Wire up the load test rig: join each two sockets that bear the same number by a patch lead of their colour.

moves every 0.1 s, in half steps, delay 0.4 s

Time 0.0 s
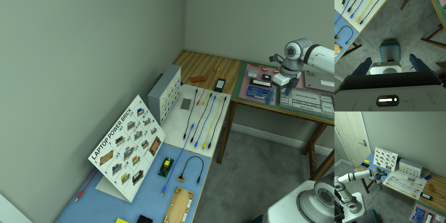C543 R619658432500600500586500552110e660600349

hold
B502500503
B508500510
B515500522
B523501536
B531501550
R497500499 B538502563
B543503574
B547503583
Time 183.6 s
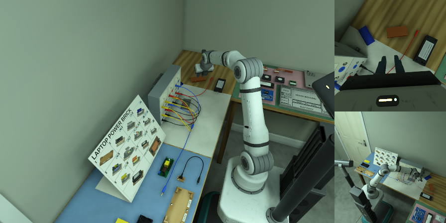C543 R557713563494586550599500512022e584632449

R566544589500540500500
R552550573502532499500
R534556547502522499500
R517554524502512499500
R505548509
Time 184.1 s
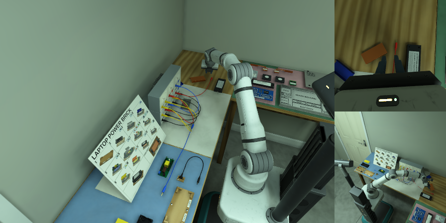C543 R574723586511587548597500476022e585647466

R501534504
hold
R500502500
hold
hold
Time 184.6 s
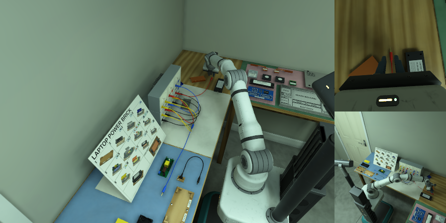C543 R581737595519586547593500463022e586664478

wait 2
R504512505
R506524511498502501500
R506532511
R504532505
R503522501
R502514499500500500477
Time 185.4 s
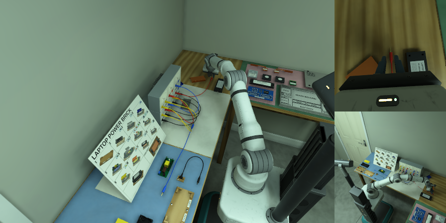C543 R582740596519586547593500462022e586667480

hold
hold
hold
hold
hold
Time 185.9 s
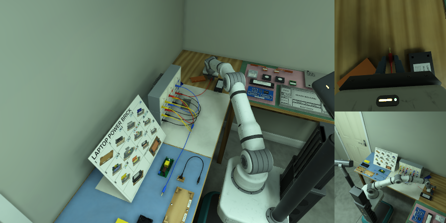C543 R582745597519587546593500462022e586669481

R500498500
R500482500
R500462500
R497436497500496500500
R492420490500492500500
R480404475500482500500
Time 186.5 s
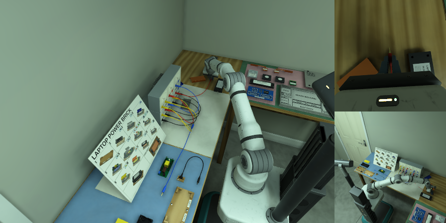C543 R582745597519587546593500462009e586669481

R471398460500472500500
R461396450500462500500
R456400442498456501500
R448410432498454501500
R440420422500450500500
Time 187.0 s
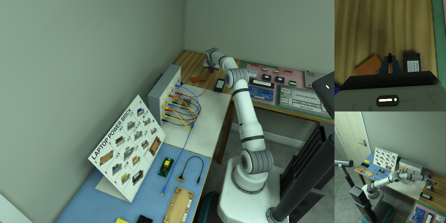C543 R579725593514587548596500471009e586660476

R433438414500448500500
R428454407498446501500
R426472401498446501500
R423484398498446501500
R422490396498446501500
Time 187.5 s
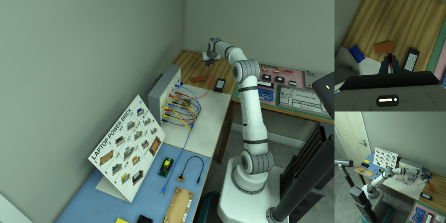C543 R566701575494586550599500513009e587638458

R422492396498446501500
R424500395497448499500
R424512395497450499500
R425528397498452501500
R429542402498456501500
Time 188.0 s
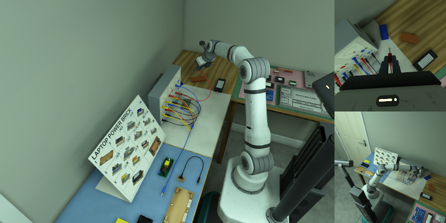C543 R546694549471586541581500558009e588625438

R435550413500460500500
R441554430500466500500
R454554459498480501500
R464554489498492501500
R475538507
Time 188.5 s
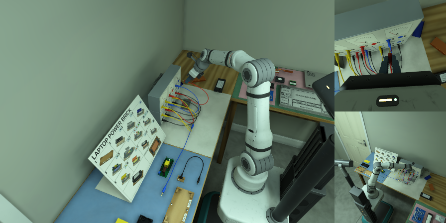C543 R527700522457587525549500587009e586620426

R481518507
R491504503
R496500501
hold
hold
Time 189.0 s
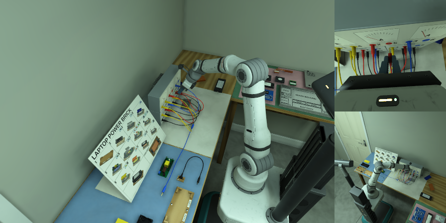C543 R516713515454587519538500593009e581622429

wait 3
R499500503
R497500503501500502500
R492500503
R492500503
R491500503
R491500503
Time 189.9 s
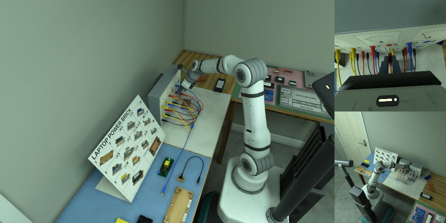C543 R515713515454587519538500593009e581622429

R491500503
R493500505
hold
hold
hold
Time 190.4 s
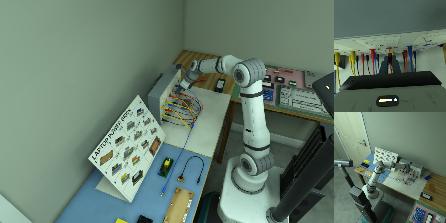C543 R513713516453586519538500593009e580622430

R488500507
R480500509
R474500511
R476500511
R476500511
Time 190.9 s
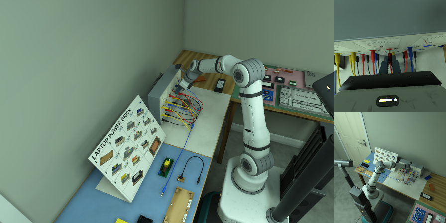C543 R513713516453586518537500593009e580623431

R480500509
R493500505
R499500503
hold
hold
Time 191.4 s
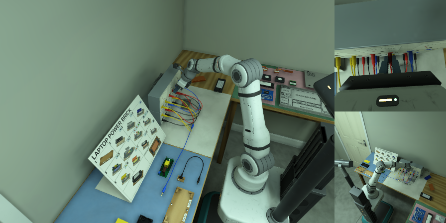C543 R510713518455587518538500593009e578624433

hold
hold
R500500500500500500500
hold
hold
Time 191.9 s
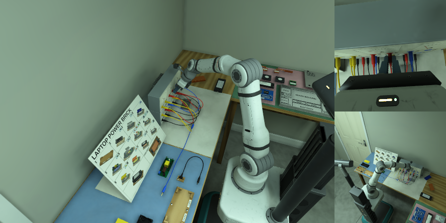C543 R510713518453586519538500593009e578624432

hold
hold
R500500500500500500510
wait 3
R504492499
R511478496
R519462481500498500500
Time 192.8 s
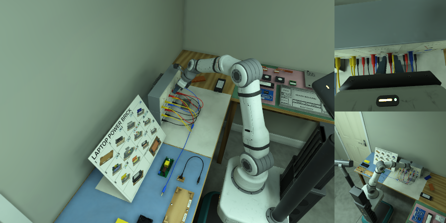C543 R510713518453586519538500593019e578624432

R521452452500490500503
R513456419500478500500
R497478391500468500500
R484498378500462500500
R480504373500460500500
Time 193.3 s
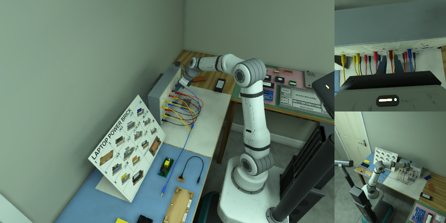C543 R513708515453586518536500593019e580622429

R481504371498458501500
R481504371497458499500
R481506371499458498500
R482510373500460500500
R482516373498460501500
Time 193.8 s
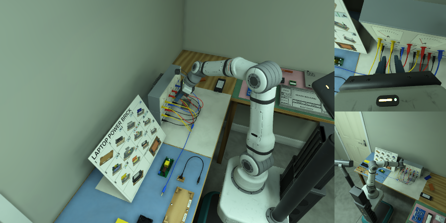C543 R511704485450586503506500600022e587616413

R481524375498458501500
R481528375498458501500
R483530375500460500500
R483530376500460500500
R483532376498460501500
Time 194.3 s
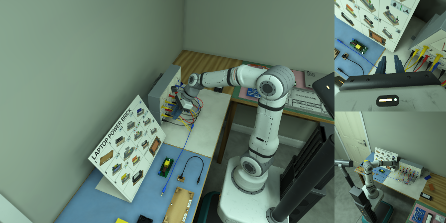C543 R506706451452587485469500595022e592613401

R483532376497458499500
R483532376499458498500
R481530377500460500500
R483532376498460501500
R484534378498460501500
